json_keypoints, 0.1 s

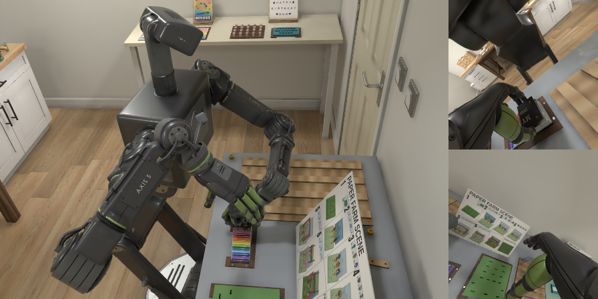R 302 -308 420, 0 0 -100, 100 0 0, 96, tips 15 -12 123, 21 106 124, 4 106 125, -13 107 122, -28 104 102. L 234 -53 64, -2 -2 -100, 99 14 -2, 55, tips 16 -10 124, 24 -81 126, 7 -80 125, -10 -41 60, -22 -41 55. Base. Camera 506 -874 1069, -27 73 -63, 95 30 -7
{"right": {"points": [302.2, -308.5, 539.6, 244.0, -308.5, 419.7, 360.0, -308.4, 419.5], "thumb": [15.0, -12.0, 123.1], "index": [21.1, 105.6, 124.2], "middle": [4.0, 106.3, 125.3], "ring": [-12.5, 106.7, 121.6], "little": [-28.1, 104.4, 102.2]}, "left": {"points": [235.6, -50.0, 183.7, 270.6, -47.5, 63.0, 196.5, -57.8, 64.5], "thumb": [15.8, -10.4, 124.5], "index": [23.7, -80.7, 125.7], "middle": [6.5, -79.7, 125.3], "ring": [-10.3, -41.4, 59.8], "little": [-21.7, -40.6, 54.6]}, "base": [0.0, 0.0, 0.000]}

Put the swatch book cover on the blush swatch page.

{"right": {"points": [302.3, -308.2, 539.6, 244.0, -308.4, 419.7, 360.0, -308.3, 419.5]}, "left": {"points": [235.5, -49.5, 181.5, 263.0, -48.0, 60.9, 203.7, -56.3, 62.1], "thumb": [15.1, -15.7, 124.2], "index": [23.7, -79.3, 125.6], "middle": [6.5, -76.2, 124.6], "ring": [-10.0, -41.2, 60.1], "little": [-21.4, -40.6, 54.7]}, "base": [0.0, 0.1, 0.000]}
